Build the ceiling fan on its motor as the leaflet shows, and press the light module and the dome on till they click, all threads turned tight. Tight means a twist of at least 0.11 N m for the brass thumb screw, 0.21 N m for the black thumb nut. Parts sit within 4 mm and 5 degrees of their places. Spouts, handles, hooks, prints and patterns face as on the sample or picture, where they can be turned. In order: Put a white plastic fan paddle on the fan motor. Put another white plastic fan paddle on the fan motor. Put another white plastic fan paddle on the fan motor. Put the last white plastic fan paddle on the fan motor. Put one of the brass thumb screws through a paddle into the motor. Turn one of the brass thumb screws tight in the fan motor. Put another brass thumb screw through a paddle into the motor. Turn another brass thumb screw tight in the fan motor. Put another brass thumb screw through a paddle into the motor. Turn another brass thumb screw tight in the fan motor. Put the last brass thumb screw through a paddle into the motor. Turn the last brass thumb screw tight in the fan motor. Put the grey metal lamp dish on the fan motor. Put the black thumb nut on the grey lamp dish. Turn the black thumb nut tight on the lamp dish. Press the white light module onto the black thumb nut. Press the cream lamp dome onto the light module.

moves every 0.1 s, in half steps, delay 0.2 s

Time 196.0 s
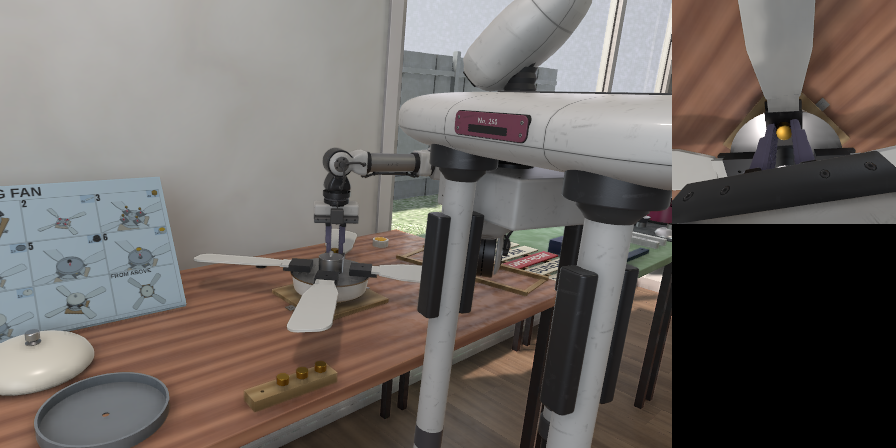C515 R503599556500600501600500504020e591543569

hold
R500500500500500500500
hold
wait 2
R498500500500500500510
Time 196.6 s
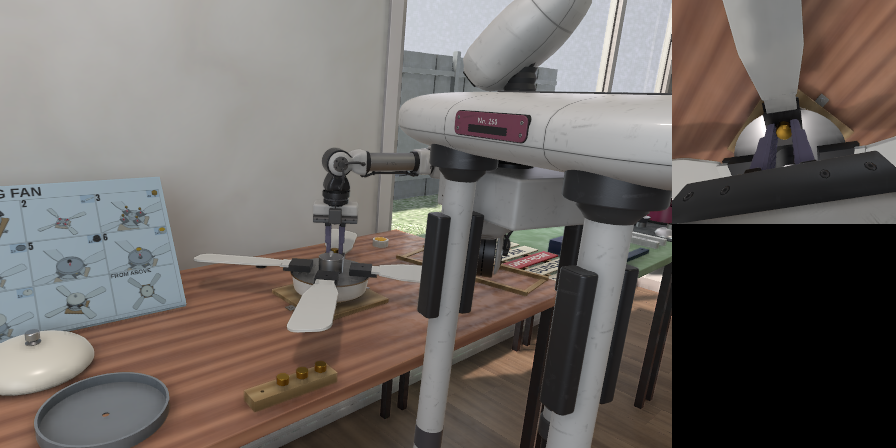C515 R503599556501600501600499496020e591542569

R498500500500500500508
hold
hold
R500500500
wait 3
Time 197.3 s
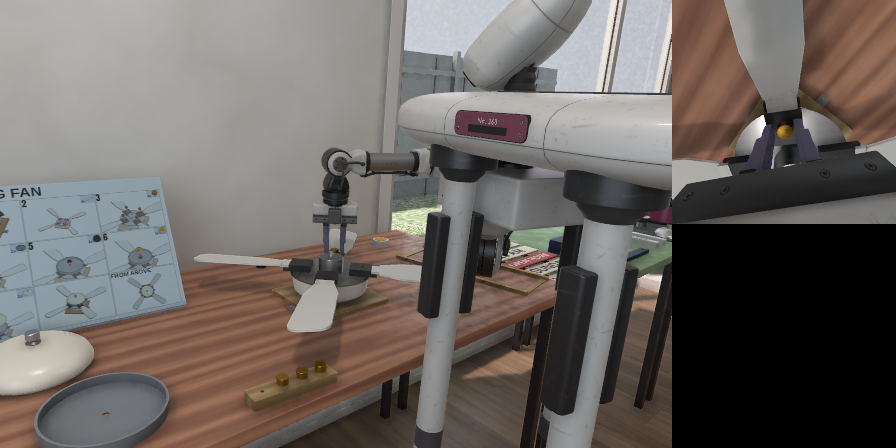C515 R503599556501600501600499496028e591542569

R498500500500458502500
R498500500498416502500
R498500500500398502500
R500500500500396500500
R500500498500396500500
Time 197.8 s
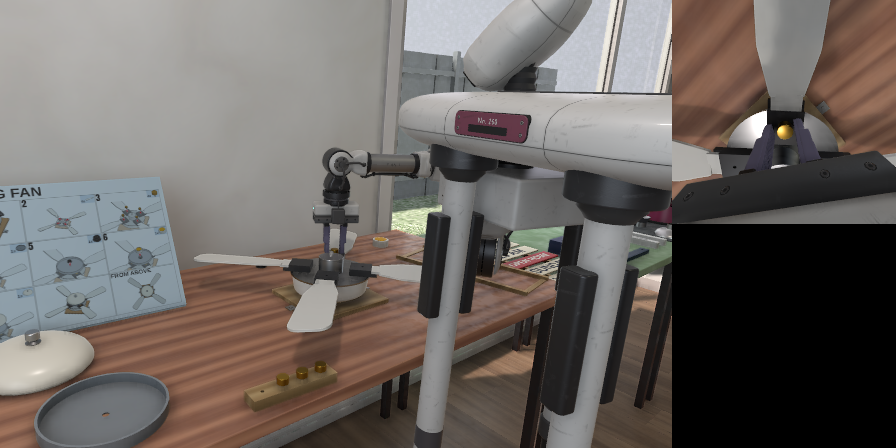C515 R503599556500600501597500525028e591546570

R498500500500396500500
R500500500502396500500
R500500500502404500500
R500502500500440500500
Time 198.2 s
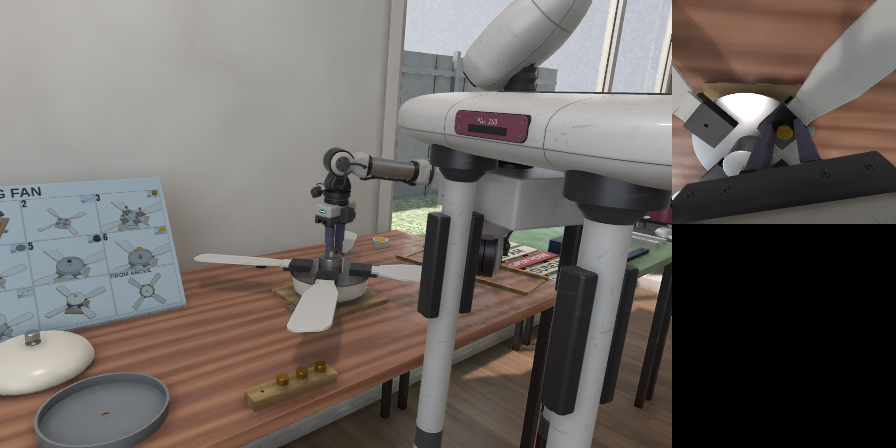C515 R502599556499600500553500585028e590554572

R500500500500478500500
hold
R500500500500500500500
hold
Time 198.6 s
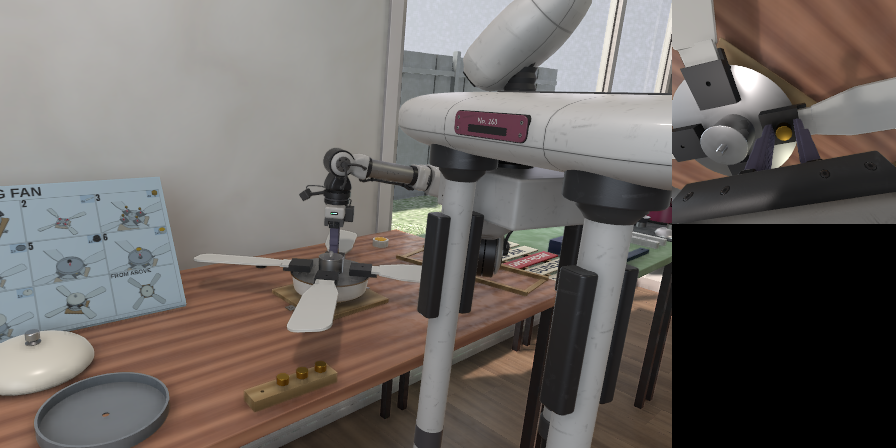C515 R502599556498600500509500600028e590558573

R500500500500500500484
R500500500500502500500
R500500500500510500500
R500500500500552500500
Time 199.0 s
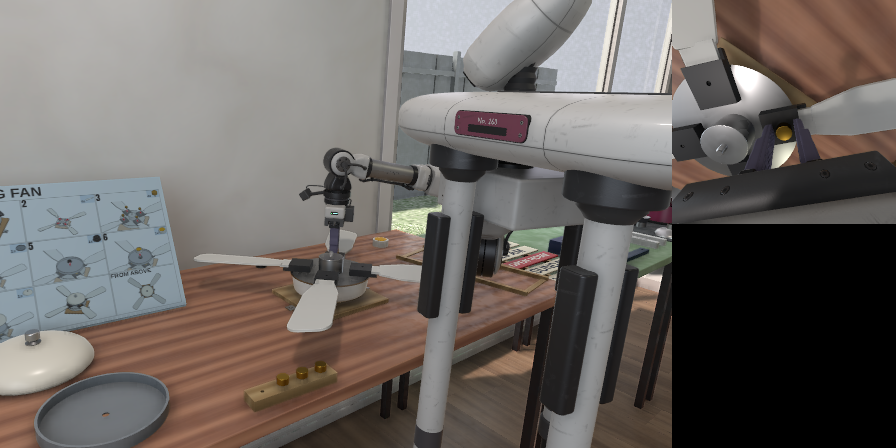C515 R502599556498600500509500600028e590558573

R500500500500596500500
R500500500500618500500
R500500500500490500500
hold
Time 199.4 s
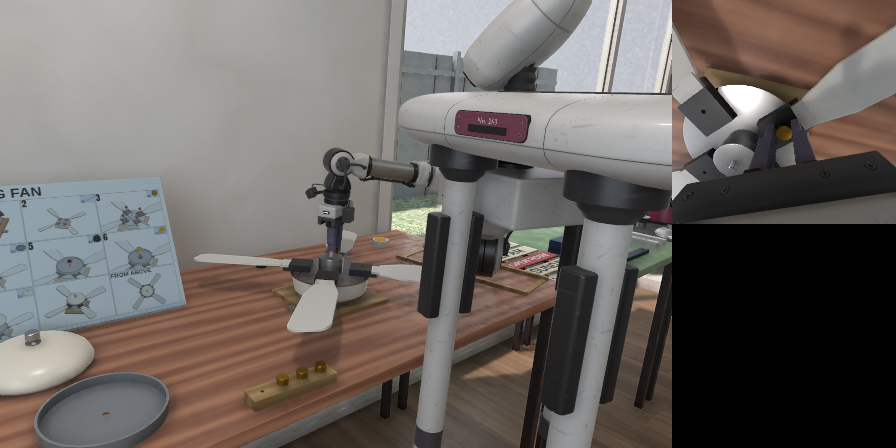C515 R502599556499600501553500585021e590555573

hold
hold
hold
R500500500500532500500
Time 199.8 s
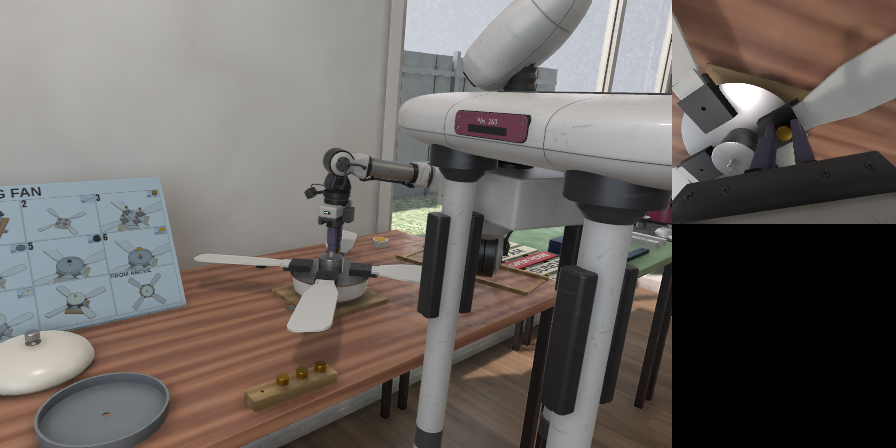C515 R502599556499600501540500592020e590555573

R500500500500564500500
R500500500500568500500
R500500500500554500500
R500500498500530500500
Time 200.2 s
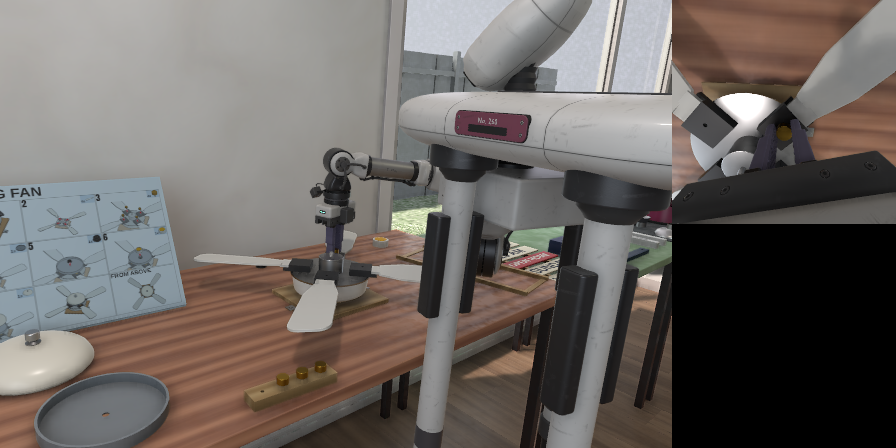C515 R502599556499600501564500577020e590553572

R500500498500512500500
hold
hold
R500500498498512500500
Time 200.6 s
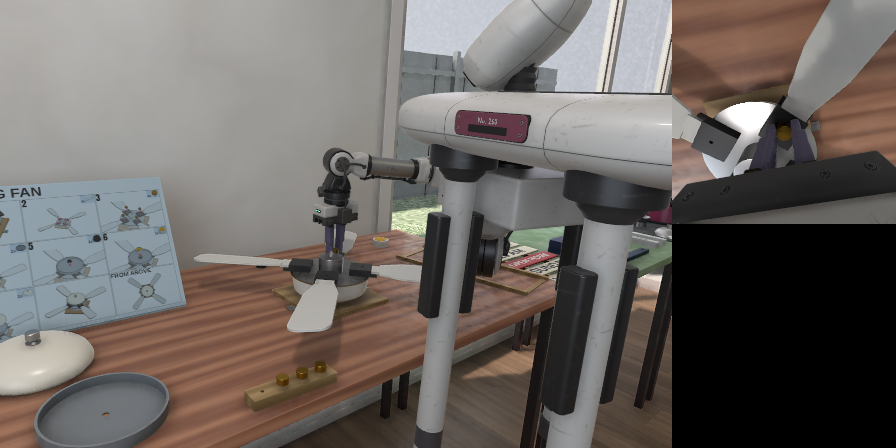C515 R503599556499600502578499563020e591551572

R500500498500522500500
R500500498500518500500
hold
hold
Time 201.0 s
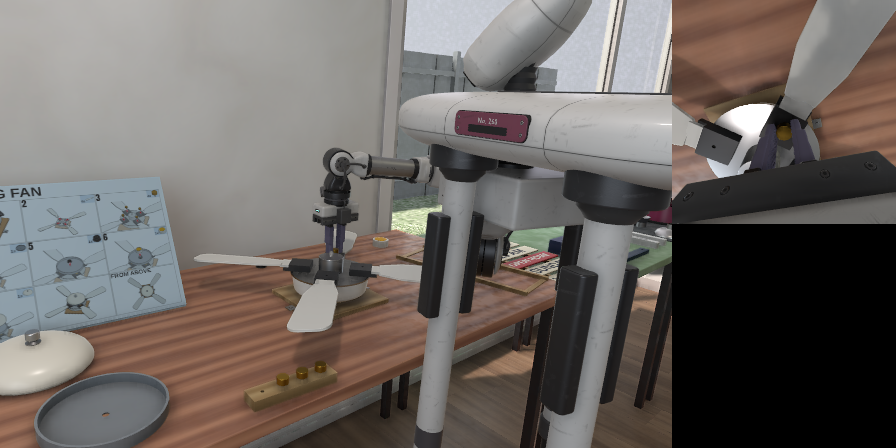C515 R503599556499600502583499555020e591550572

R498500498500512500500
R498500498500522500500
R498500498500518500500
hold
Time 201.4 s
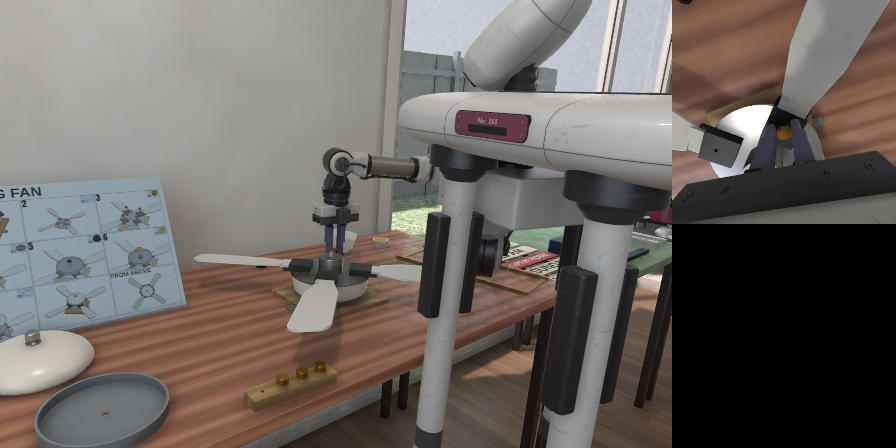C515 R503599556500600502587499549020e591549571

hold
R498500498498512500500
R498500498498522500500
R498500498500518502500
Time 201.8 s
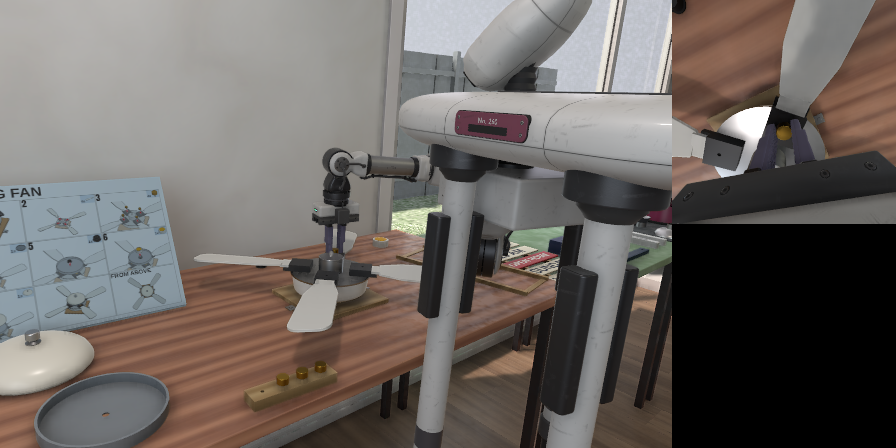C515 R503599556500600502590499544020e591549571

hold
R498500498500502500500
hold
R498500498500502500500
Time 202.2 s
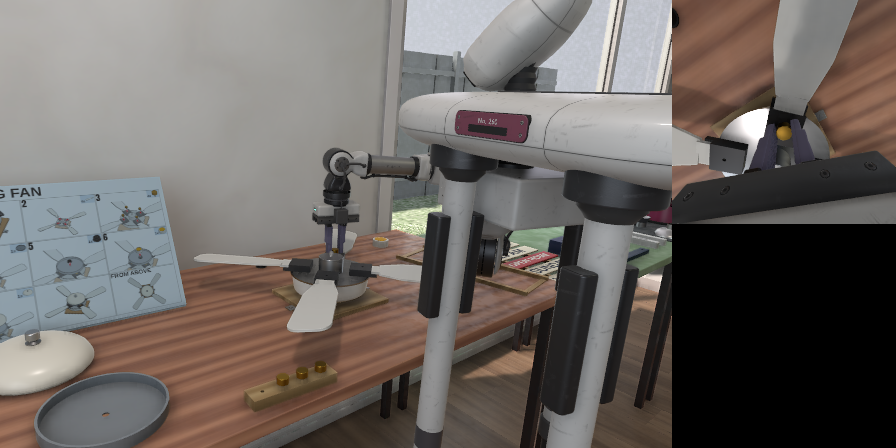C515 R503599556500600502594499535020e591548571

R498500498500512500500
R498500498500522500500
R498500498500518500500
hold
hold
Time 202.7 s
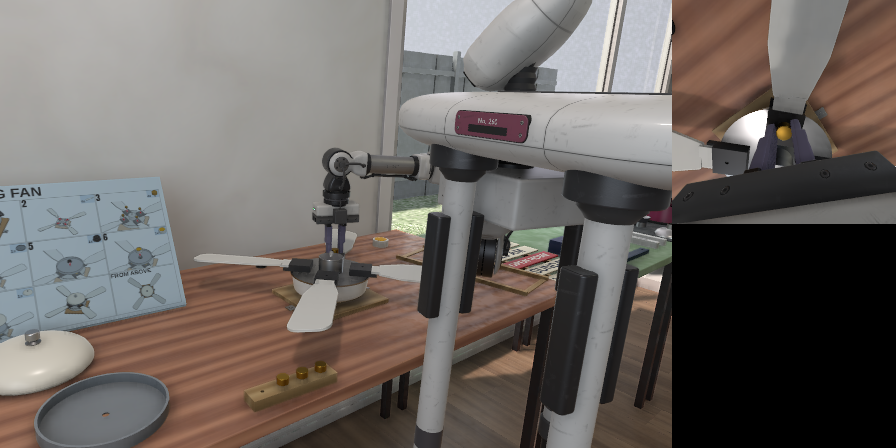C515 R503599556500600502596499527020e591547571

R498500498498512502500
R498500498498522502500
R498500498500518500500
hold
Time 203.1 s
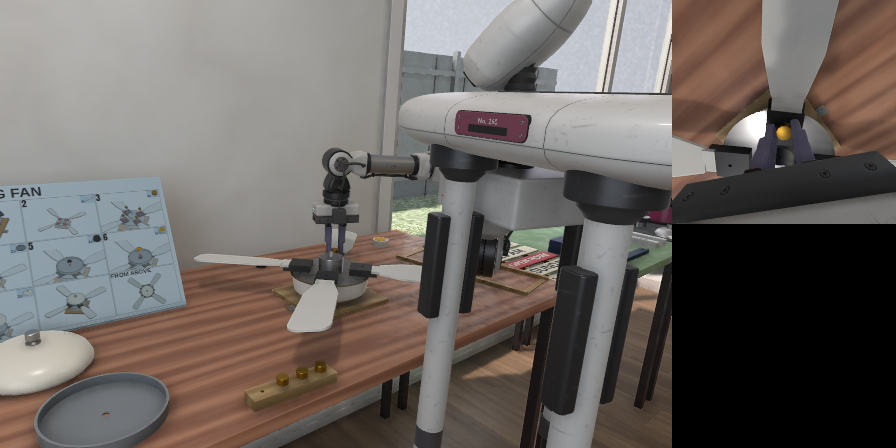C515 R503599556500600502598499521020e591546570

hold
R496500500500512500500
R496500500500522500500
R498500500500518502500
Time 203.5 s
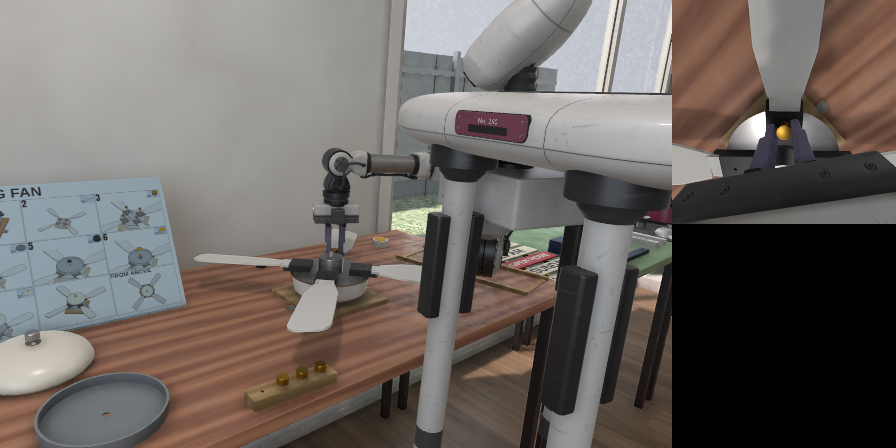C515 R503599556501600502599499513020e591545570

hold
hold
R496500498500512500500
R496500498500522500500
